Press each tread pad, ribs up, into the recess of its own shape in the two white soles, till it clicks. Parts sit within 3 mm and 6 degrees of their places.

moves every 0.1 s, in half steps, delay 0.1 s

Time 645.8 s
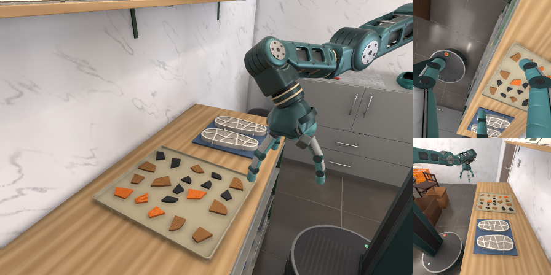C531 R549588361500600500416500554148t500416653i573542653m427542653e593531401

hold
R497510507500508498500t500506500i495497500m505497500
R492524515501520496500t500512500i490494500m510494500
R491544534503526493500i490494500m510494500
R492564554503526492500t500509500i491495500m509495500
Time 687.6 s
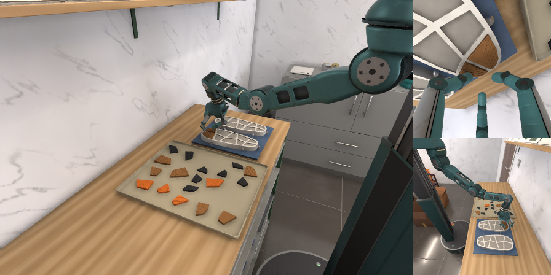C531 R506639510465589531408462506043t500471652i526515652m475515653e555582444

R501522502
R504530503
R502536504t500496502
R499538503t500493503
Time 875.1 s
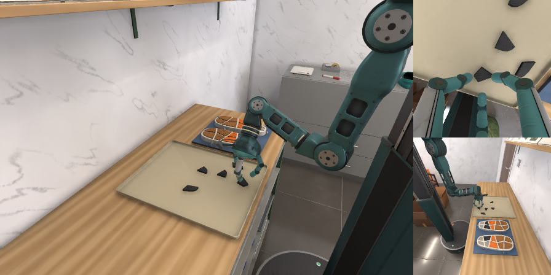C531 R540644423500600500554500584043t500470652i526515653m474515652e598601395

R498510501
R496528502498500501500
R499536503
R501532502
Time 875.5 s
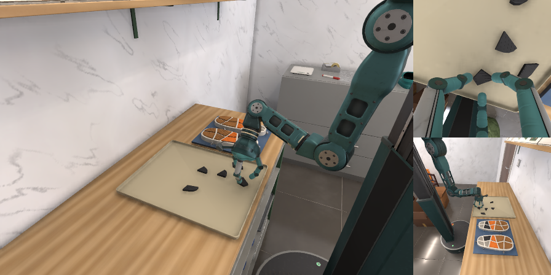C531 R540648423500600499554501584043t500470652i526515653m474515652e598601395

R500526500
R499520498
R499512498
hold
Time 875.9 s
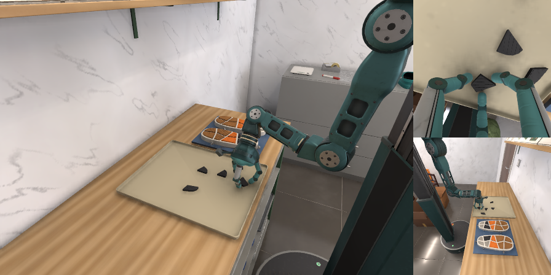C531 R540652423500600500554500584042t500470652i525514652m474515652e599601395

R502506499
Rt500503500i498499500m502499500
Rt500504500i496498500m503498500
Rt500504500
Rt500504500
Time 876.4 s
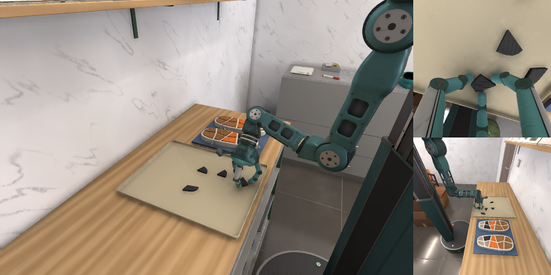C531 R540653423499600500554500584038t500473652i524514652m476514652e599601395

Rt500504500i497498500m503498500
Rt500504500i497498500
Rt500504500
Rt500504501i497498501m503498501
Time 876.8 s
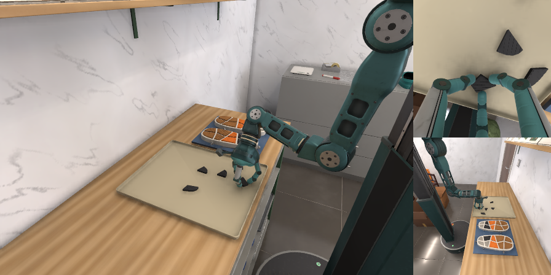C531 R540653423499600500554501584031t500477652i520512652m479512652e599602395

Rt500499500i497498500m499501500
Rt500502499i498499499m502499499
Rt500505497i494496497m506497497
Rt500508497i492495496m509495496
hold
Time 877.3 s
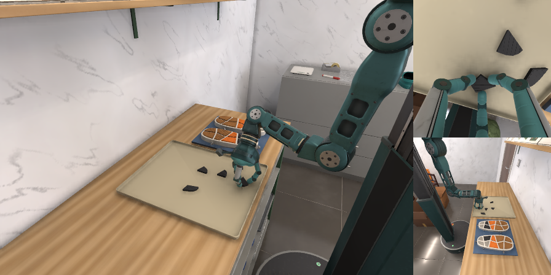C531 R540653423499600500554501584029t500477652i519511652m479512652e599602395

hold
R500486500
R500470504502500499500
R501462520505504502500t500505498i495497498m506496498
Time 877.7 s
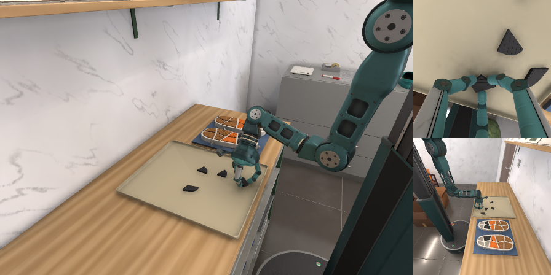C531 R540652423500600499554501584027t500478652i518510651m480512651e599602395

R505464538509508505500t500504498i496498498m505497498
R507456561516512506500
R510444580524512508500
R513444591533508509500m505496498
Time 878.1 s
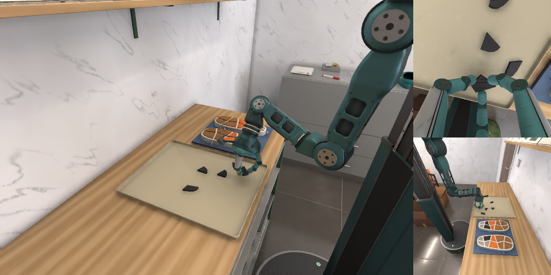C531 R541643431497600507559497581028t500478652i518511651m480512651e598601396

R516452599540502505500t500506498i495497498m506496498
R517462600547490497500i494496497m507495497
R516474599551478491500t500507498i493496497m508495497
R518486593551466482500
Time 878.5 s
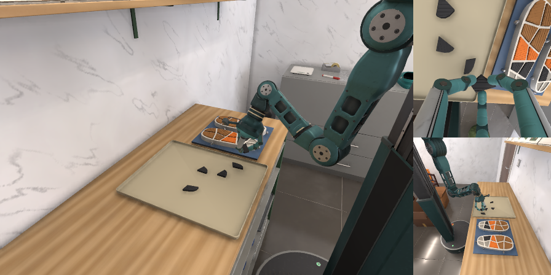C531 R544632453493594535560476577027t500478652i518511651m480512652e596601400

R519492591549458472500m508495497
R518496584543454464500m508494496
R518500580536452460500m508494496
R519502575531450454500m507494496
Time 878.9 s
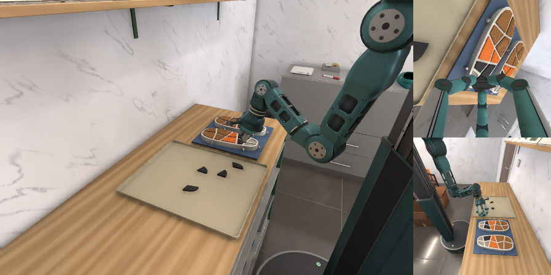C531 R548629474494577563529441575027t500479652i518510651m480512652e594600403

R519502573525450450500m507494496
R518502569516450446500m507494497
R520502568509450445500t500507497m507494497
R519504566499450443500m507494497
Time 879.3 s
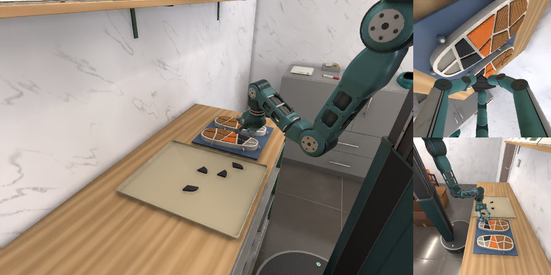C531 R552629490493567574478427564027t500478652i518510651m480511651e590598409

R520506566490450443500m507494497
R520506566481450447500m507494496
R521506563473452453500m507494496
R523510558468454460500m507494496
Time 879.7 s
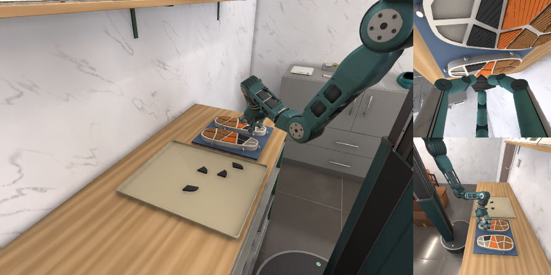C531 R557631505494574567429450550027t500479652i518510651m480512652e584593421

R522516554465454468500m507494497
R520520550464456480500m507494497
R521524548463458489500m507494497
R520526541468460498500m507494497
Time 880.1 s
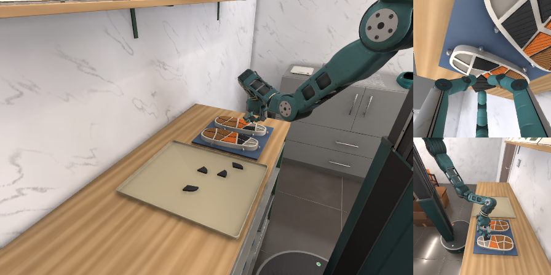C531 R562634516495590544407480530027t500479652i518510651m480512651e579582438

R518524533476466505500m507494497
R513520523484474508500m507494497
R510514515490482507500i494497498m507493497
R506508508495490504500m507493497
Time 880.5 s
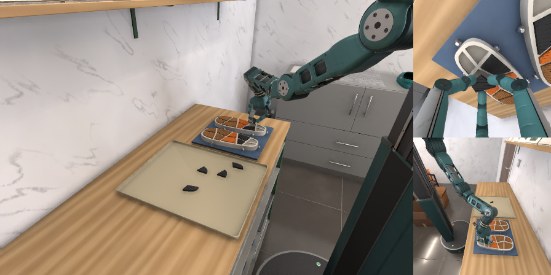C531 R565640523484596523402482508027t500479652i518510651m480512651e581570451

R502504504499496503500t500506497i496497498m506494497
Rt500504498i497498499m504495498
R500500500500500500500m505495498
Rm505495498
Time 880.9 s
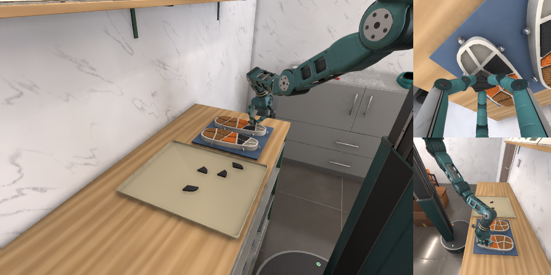C531 R566641524481596520402480504027t500478652i518511651m480512652e582568453

Rm505495498
Rt500504499i498499499m503496498
R499506498502498499500t500503499i499500500m502497499
R499512498502496499500t500502499m502497499
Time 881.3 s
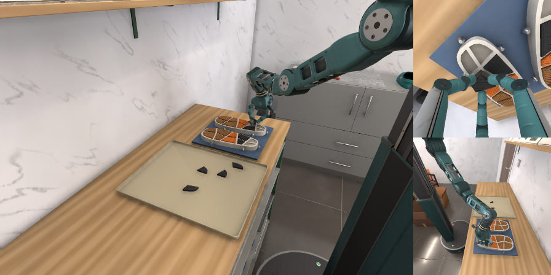C531 R566641524481596520402480504028t500478652i519511652m480512652e582568453

R499512498m502497499
R500506500500498500500i500500499m501498499
Rt500501500i501500500m501498499
R502500499m501499499
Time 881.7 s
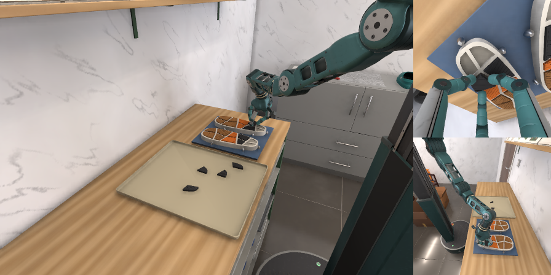C531 R566643524481596520402480502029t500478652i519511652m479512652e582568453

Ri499500500m501499500
Rt500501500m500499500
hold
Rt500499500i501500500m500500499
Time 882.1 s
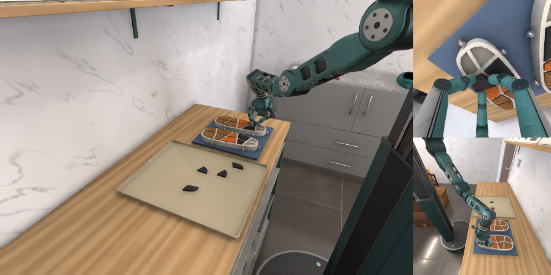C531 R566643524481596520402480501030t500478652i519511652m479512652e582569453

Rt500498500i502501500m499501500
Rt500497500i503502500m498501500
Rm498501500
Rm499500500
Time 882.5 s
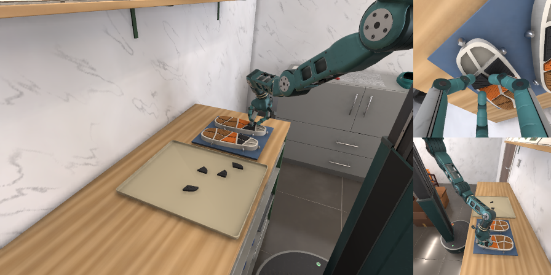C531 R566643524481596520402480501032t500476652i520512652m478513652e582569453

hold
hold
hold
R500486500
R501476502t500501500i499500500m501499500
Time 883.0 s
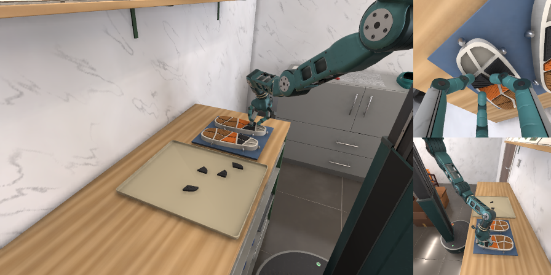C531 R566643524481596520402480501035t500474652i522513652m477513652e582569453

R498480514501500511500t500500499i500500501
R496490529501498521500t500499500
R496494538501496526500m500500501
R497500535501496526500i501500500
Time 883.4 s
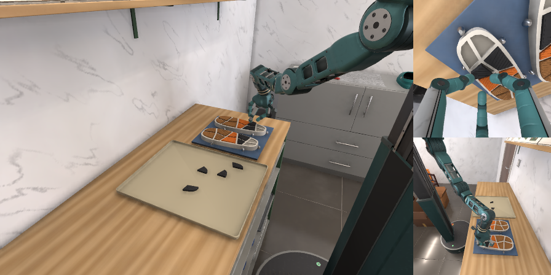C531 R565639528471594520404471500035t500474652i522513653m478513652e584568454

R497510521
R498520505500500504500
R495516498
R495506494
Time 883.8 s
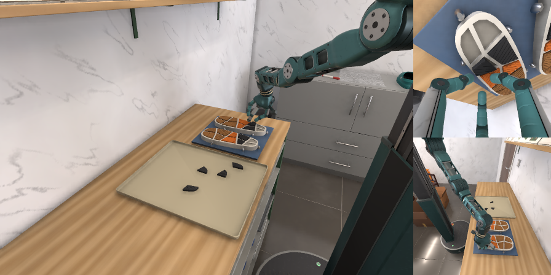C531 R564642532462590520408462499036t500474652i523513653m478513653e586560460

R494500492
R496500491
hold
R499498498
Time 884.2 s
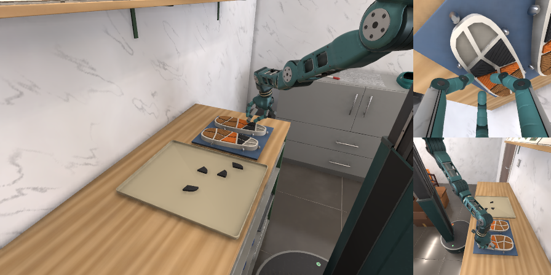C531 R563642530462590520408462499036t500474652i523513653m478513653e586563458

R501488502
R505480502t500497500i502501500m497501500
R511482486t500494500i505503500m495503500
R517490465
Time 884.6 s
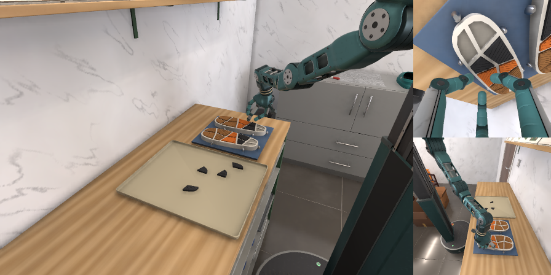C531 R564639531462590520408462499038t500472652i524514653m477513653e586564457

R514496464
R507496477
hold
hold
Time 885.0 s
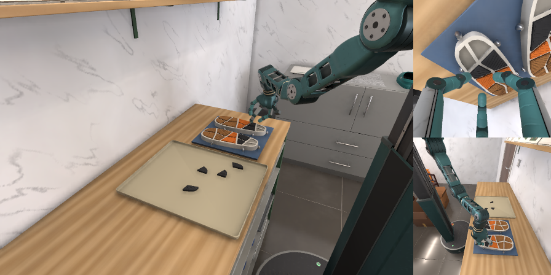C531 R566638525462590520408462499047t500468652i528516653m473516653e589575449

hold
hold
R471504500
R445510502
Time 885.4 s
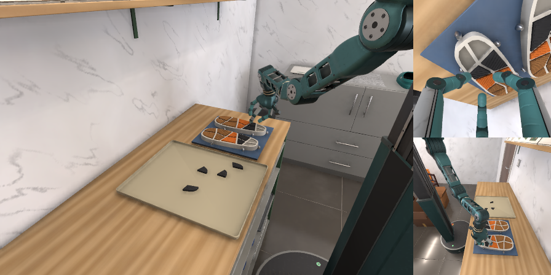C531 R566638525462590520408462499047t500468652i528516653m473516653e589575449

R456512501
R483514502
R502522504
R505530502501500502500
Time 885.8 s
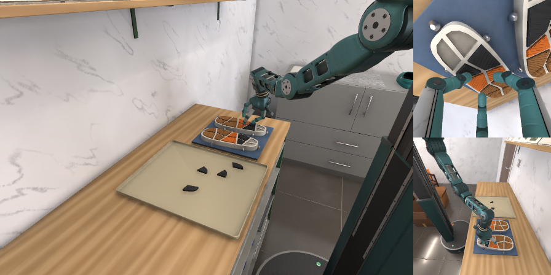C531 R558641525463591520407462499046t500470651i528516653m473516653e584571451

R503536501t500496502
R498538501t500492504
R494534501t500488506
Rt500483507
